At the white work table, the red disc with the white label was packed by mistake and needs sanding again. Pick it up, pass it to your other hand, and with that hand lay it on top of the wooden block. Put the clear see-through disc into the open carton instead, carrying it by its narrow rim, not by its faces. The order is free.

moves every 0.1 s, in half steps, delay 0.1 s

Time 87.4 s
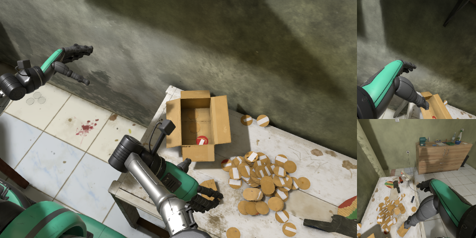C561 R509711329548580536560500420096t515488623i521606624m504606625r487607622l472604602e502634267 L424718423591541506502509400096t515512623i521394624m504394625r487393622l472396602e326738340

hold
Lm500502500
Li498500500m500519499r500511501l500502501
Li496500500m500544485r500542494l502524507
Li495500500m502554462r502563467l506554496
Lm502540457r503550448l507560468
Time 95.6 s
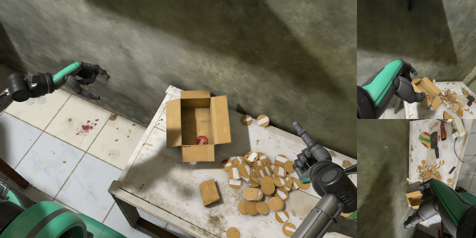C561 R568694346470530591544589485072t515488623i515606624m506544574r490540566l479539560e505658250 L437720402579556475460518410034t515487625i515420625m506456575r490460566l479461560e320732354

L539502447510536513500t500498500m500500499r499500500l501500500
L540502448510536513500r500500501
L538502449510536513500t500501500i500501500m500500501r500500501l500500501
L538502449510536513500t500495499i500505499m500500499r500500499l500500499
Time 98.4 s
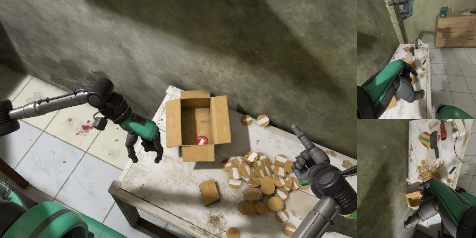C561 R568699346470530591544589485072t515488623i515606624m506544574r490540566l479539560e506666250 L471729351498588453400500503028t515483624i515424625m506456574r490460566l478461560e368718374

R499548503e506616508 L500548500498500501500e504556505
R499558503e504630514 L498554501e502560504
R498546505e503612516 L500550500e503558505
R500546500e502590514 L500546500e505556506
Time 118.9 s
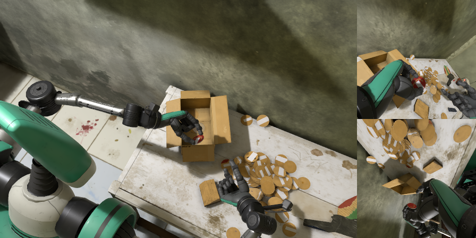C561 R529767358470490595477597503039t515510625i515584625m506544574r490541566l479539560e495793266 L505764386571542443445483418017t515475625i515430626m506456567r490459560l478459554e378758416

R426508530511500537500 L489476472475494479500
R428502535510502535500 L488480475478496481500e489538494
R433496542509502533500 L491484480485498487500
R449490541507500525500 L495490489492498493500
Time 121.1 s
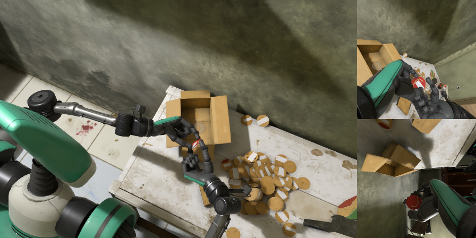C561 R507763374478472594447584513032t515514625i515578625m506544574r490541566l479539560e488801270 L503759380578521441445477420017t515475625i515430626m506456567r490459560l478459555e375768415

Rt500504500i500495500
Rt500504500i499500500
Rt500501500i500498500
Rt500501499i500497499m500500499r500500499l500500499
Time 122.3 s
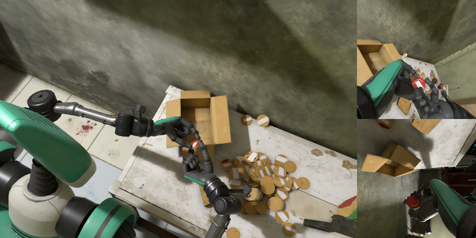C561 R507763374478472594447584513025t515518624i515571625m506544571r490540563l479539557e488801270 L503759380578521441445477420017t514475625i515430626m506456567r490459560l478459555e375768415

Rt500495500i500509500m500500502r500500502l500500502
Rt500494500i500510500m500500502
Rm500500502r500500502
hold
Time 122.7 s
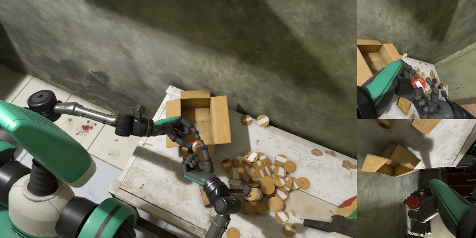C561 R507763374478472594447584513035t515512624i515581625m506544573r490540566l479539559e488801270 L503759380578521441445478420017t514475625i515430626m506456567r490459560l478459555e375768415

hold
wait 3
L497502499494498492500
R499498503 L496504500487496482500
L496506502485494478500
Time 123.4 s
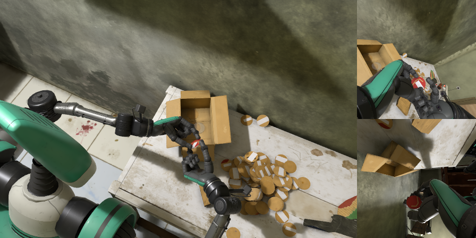C561 R507763374478472594447584513036t515511624i515582625m506544574r490540566l479539559e488801270 L503759380579517441445477420017t514475625i515430626m506456567r490459560l478459555e374773413

L496502502485494478500
L497502499491496485500
L499500498
hold
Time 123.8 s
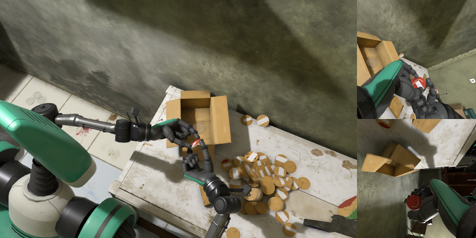C561 R507763374478472594447584513036t515511624i515582625m506544574r490540566l479539559e488801270 L503760380582502443445478420017t514475625i515430626m506456567r490459560l478459555e373782409

hold
Rt500505500i500497500
R498500501t500507500i500495500
Ri500495500
Rt500499500i500495500
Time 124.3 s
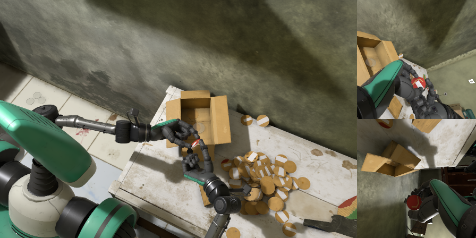C561 R507763374478472594447584513030t515516624i515578625m506544574r490540566l479539559e488801270 L503760380582502443445478420017t514475625i515430626m506456567r490459560l478459555e373782409

Rt500499500i500495500
Ri500499500
Rt500503500i500499500m500500499r500500499
Rm500500498r500500498l500500499
Ri500498500l500500498
Rt500503500m500500498r500500498
hold
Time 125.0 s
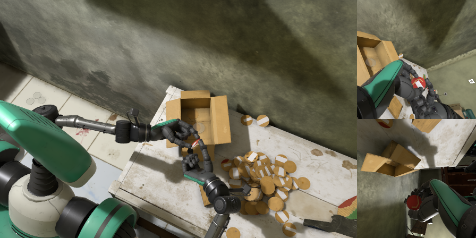C561 R507763374478472594447584513029t515515625i515575626m506544571r491540564l479539557e488801270 L503760380582502443445478420017t515475625i515430626m507456567r490459560l478459555e373782409

Lt501495499m500501501
Lt501497499i500503499m500501502r500500502l501501501
Lt501502500i500499500m500501505r500502503l501502503
Lt501505500i500497500m500500503r500502504
Lt500506500i500496500m500500502l500501503
Lm500500502r500500502
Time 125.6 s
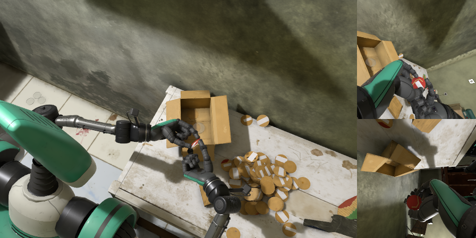C561 R507763374478472594447584513029t515516625i515576626m506544571r491540563l479539557e488801270 L503760380582502443445478420020t515478625i515428626m507457571r490460564l479461557e373782409

Li500499500m500500503
Lr500499501l500499501
R501500497 L496498502t500502500i500498500e497490508
R510510489501496493500 L484488514r500500501e483482517
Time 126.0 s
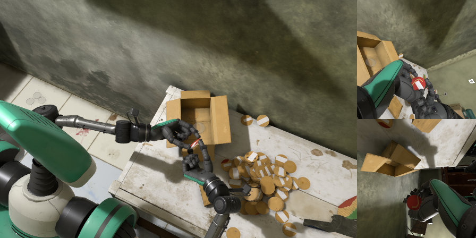C561 R507763374478472594447584513029t515516625i515576626m506544571r491540563l479539557e488801270 L503760380582502443445478420025t515481624i515425625m507457574r490460565l479461559e373781410

R518518483502494486500 L469478528501502502500t500502500
R520522482502490477500 L449472541508504507500
R516522482501488469500 L437474545517506514500
R515520484501486464500 L439482539524508520500
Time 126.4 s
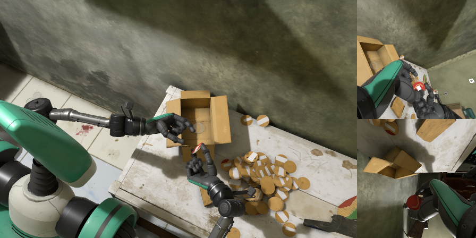C561 R510768370468475591460591511029t515516625i515576626m506544571r491540563l479539557e488800269 L493755388581509442444480420027t515483624i515424625m507457574r490460566l479461560e363772417

R513518485503486463500 L449492528528510522500
R512516488503486463500 L458500519531512523500
R510516489503486463500 L461504516531512523500
R508514490503486463500 L463504515529510524500e471428509
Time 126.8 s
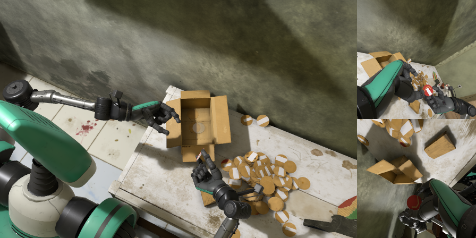C561 R512772367453484587484598509029t515516625i515576626m506544571r491540563l479539557e490798268 L483755393573533440441487420027t515483624i515424625m507457574r490460566l479461560e353755422

R508514490503486463500 L465504514529510524500
R508514490502486462500 L466504511531510523500
R510514489502486462500 L466506511531510523500
R508514490501486464500 L466504513531510523500
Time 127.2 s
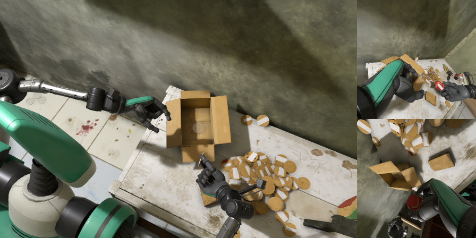C561 R513775365441497581510599511029t515516625i515576626m506544571r491540563l479539557e492796267 L476757396562557446437494422027t515483624i515424625m507457574r490460566l479461560e349744422

R508514490501486464500 L466506513529510524500
R508512490503486463500 L467506511529510524500
R507512490503486463500 L469504510528510522500
R507512490503486463500 L475502507521508517500
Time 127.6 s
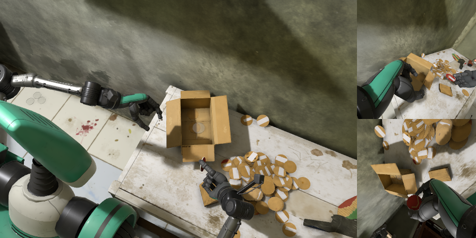C561 R515779362434512574534593514029t515516625i515576626m506544571r491540563l479539557e492795266 L468759398547576455432498426027t515483624i515424625m507457574r490460566l479461560e347738422

R507512490503484463500 L481502507515504513500
R507514490503484463500 L490502502508502507500
R507514490503486463500
R506514489503486463500 L500500500
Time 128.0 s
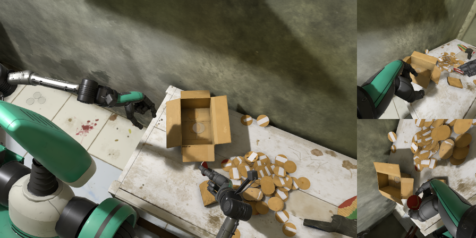C561 R516782360432527568553583520029t515516625i515576626m506544571r491540563l479539557e492794264 L465759399541582460431499428027t515483624i515424625m507457574r490460566l479461560e347736422

R504514489503486463500
R505516491503486463500
R505516491503486463500
R504518489503486463500
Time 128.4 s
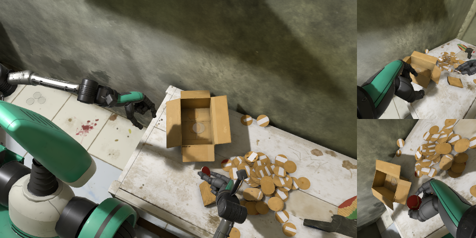C561 R517786358434544561570566528029t515516625i515576626m506544571r491540563l479539557e489795262 L465759400541582460431499428027t515483624i515424625m507457574r490460566l479461560e347736422

R504518489503486463500
R502520490503486463500
R503520492503486463500
R503524492503486463500
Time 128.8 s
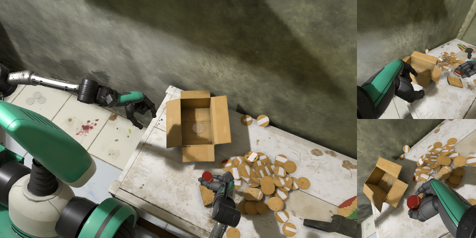C561 R518791356442560556581545537029t515516625i515576626m506544571r491540563l479539557e484796259 L465759400541582460431499428027t515483624i515424625m507457574r490460566l479461560e347736422

R502524490503486463500
R500528491503486463500
R501530493503486463500 Le497492499
R500532496503486463500
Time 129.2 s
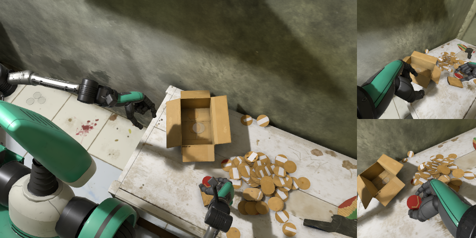C561 R519798353456574550586519548029t515516625i515576626m506544571r491540563l479539557e476798256 L465759400541582460431499428027t515483624i515424625m507457574r490460566l479461560e346735422

R498532496503488468500
R497528499502490475500
R497522499502492481500
R499512498501496488500
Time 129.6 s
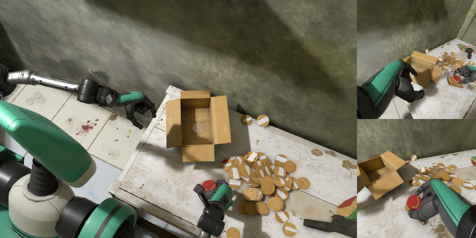C561 R520804353466581548584503554029t515516625i515576626m506544571r491540563l479539557e469799253 L465759400541582460431499428027t515483624i515424625m507457574r490460566l479461560e346735422

hold
hold
hold
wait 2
R499502498
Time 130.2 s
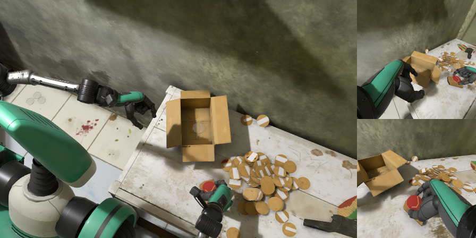C561 R520805353469582548584500555029t515516625i515576626m506544571r491540563l479539557e468799253 L465759400541582460431499428027t515483624i515424625m507457574r490460566l479461560e346735422

R500506496
R501508493
R503506492
R503508497
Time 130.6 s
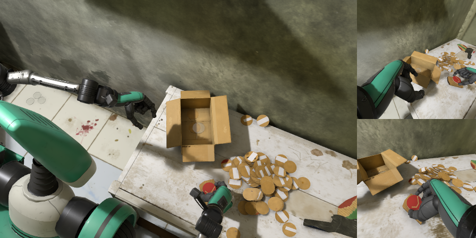C561 R520806352469582548584500555029t515516625i515576626m506544571r491540563l479539557e467799252 L465759400541582460431499428027t515483624i515424625m507457574r490460566l479461560e346735422

R502510499
R500510500
R500508500
R500510500
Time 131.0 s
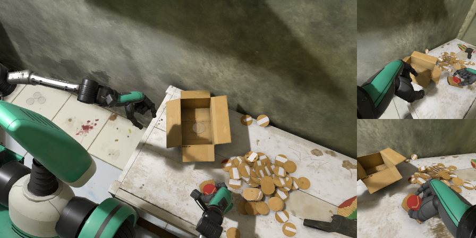C561 R520809352469582548584500555029t515516625i515576626m506544571r491540563l479539557e466799252 L465759400541582460431499428027t515483624i515424625m507457574r490460566l479461560e346735422

R497510499
R497510499
R500510500
R500510500
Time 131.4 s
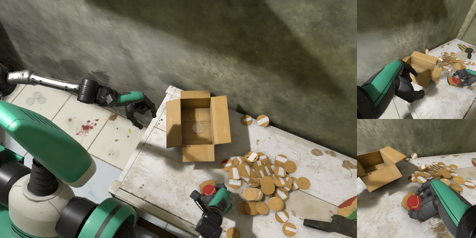C561 R520811352469582548584499555029t515516625i515575625m506544571r491540563l479539557e464800252 L465759400542582460431500428027t515483624i515424625m507457574r490460566l479461560e346735422

R500498500
R500498500
hold
hold
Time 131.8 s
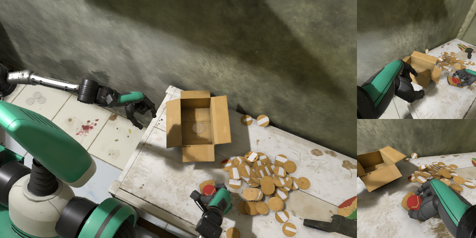C561 R520811352469582548584500555029t515516625i515576626m506544571r491540563l479539557e465800252 L465759400541582460431499428027t515483624i515424625m507457574r490460566l479461560e346735422

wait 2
Rt499502500
Rt500501500i500499500
Rt500499500i500501500
hold
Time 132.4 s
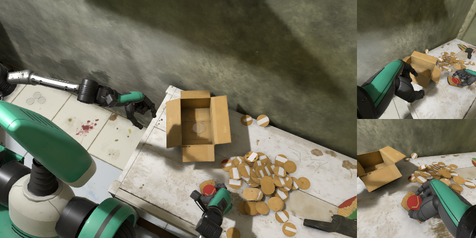C561 R520811352469582548584500555030t514515625i515576626m506544571r491540563l479539557e465800252 L465759400541582460431499428027t515483624i515424625m507457574r490460566l479461560e346735422

Rt500498500i500502500
Rt500497500i500503500
Rt500496500i500505500m500500501r500500501
Rt500498500m500500502l500500501
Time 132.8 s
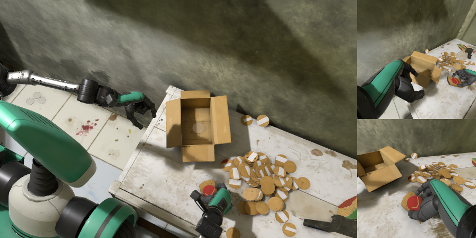C561 R520811352469582548584500555033t514513625i515579626m506544571r491540563l479539557e465800252 L465759400541582460431499428027t515483624i515424625m507457574r490460566l479461560e346735422

Rt501500500i500502500m500500502r500500502l500500502
Rm500500502
hold
hold
R499478498t500495500i500505500
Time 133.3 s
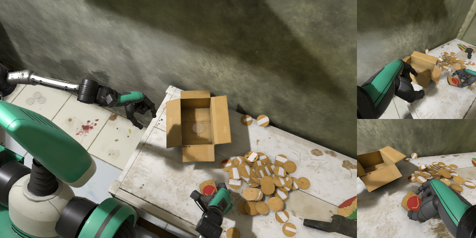C561 R520810352469582548584500555036t515512625i515582626m506543574r491540566l478539559e465800252 L465759400541582460431499428027t515483624i515424625m507457574r490460566l479461560e346735422

R501456497t500493500i500506500
R508434490
R521424479
R535420466
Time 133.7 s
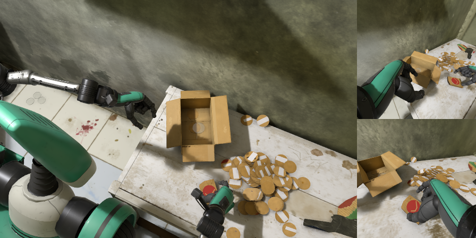C561 R522798349469582548584500555045t515506625i515587626m506544574r491540566l478539559e470798252 L465759400541582460431499428027t515483624i515424625m507457574r490460566l479461560e346735422

R542424457498500501500
R543428456
R541434459
R533448467
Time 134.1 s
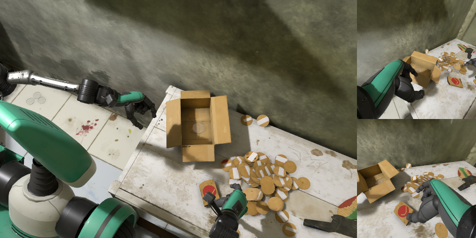C561 R532782340469582548584500555046t515505625i515587626m506544574r491540566l478539559e479794253 L465759400541582460431499428027t515483624i515424625m507457574r490460566l479461560e346735422

R524462476
R512480488
hold
hold
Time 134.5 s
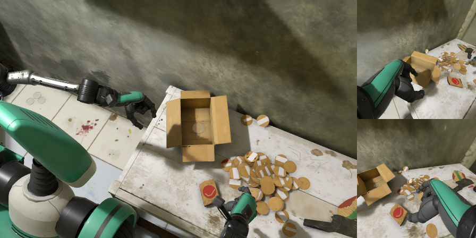C561 R534778337469582548584500555046t515505625i515587626m506544574r491540566l478539559e483792253 L465759400541582460431499428027t515483624i515424625m507457574r490460566l479461560e346735422

hold
hold
hold
hold
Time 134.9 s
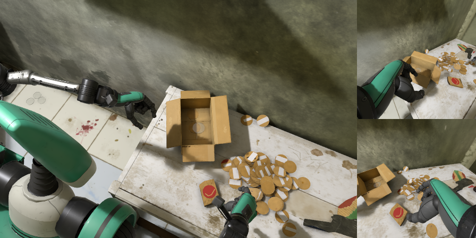C561 R534778337469582548584500555046t515505625i515587626m506544574r491540566l478539559e482792253 L465759400541582460431499428027t515483624i515424625m507457574r490460566l479461560e346735422

hold
hold
hold
hold
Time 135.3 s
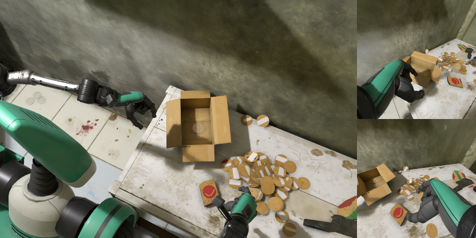C561 R534778337469582548584500555046t515505625i515587626m506544574r491540566l478539559e482792253 L465759400541582460431499428027t515483624i515424625m507457574r490460566l479461560e346735422

done
